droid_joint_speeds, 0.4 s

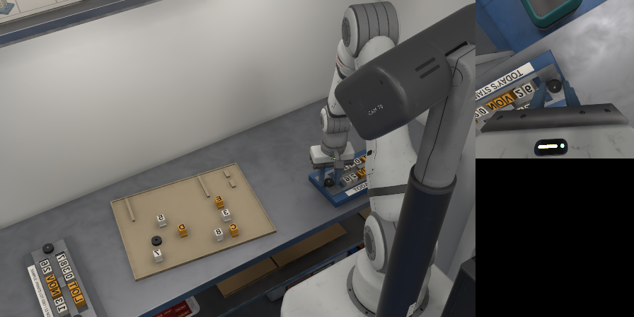R joints 23 42 120 1 17 -1, 472 -176 46, 1 0 -100, 38 92 0, 34. Torso joints 587. Base. Camera -361 558 1159, 64 -34 -68, -50 -86 -4

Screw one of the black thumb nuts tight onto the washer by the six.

[-0.01, 0.01, -0.01, -0.05, 0.02, -1.87, 0.69, 0.000, 0.000, 0.000, 0.000]
